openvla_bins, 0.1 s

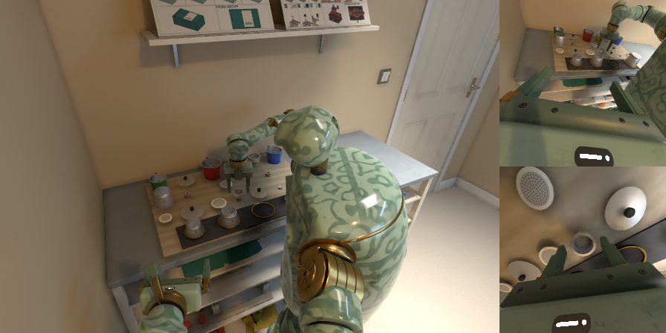R -46 95 1179, 0 85 53, 100 -4 6, 64. L -160 233 656, -7 -24 97, 100 -6 6, 110. Base. Camera 1637, 0 -85 -53

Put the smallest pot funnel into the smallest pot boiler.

128 129 129 128 128 128 148 128 128 128 128 128 128 255 128 128 128
